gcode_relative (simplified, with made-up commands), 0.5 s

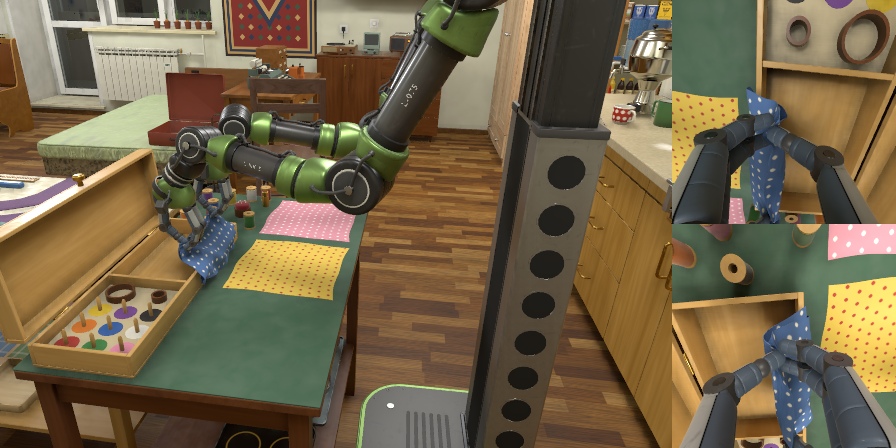R 624 -99 867, -1 0 -100, -100 1 1, 0, tips 0 -7 141, 12 2 144, -12 2 144. L 639 76 866, -1 0 -100, 100 -1 -1, 0, tips 0 -9 139, 12 -19 145, -12 -19 145. Base. Camera 178 1016 1371, 11 -90 -42, -99 -13 1

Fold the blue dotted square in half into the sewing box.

T1 G91 G1 X43.6 Y0.4 Z-25.5
T2 G91 G1 X43.8 Y-0.3 Z-25.1
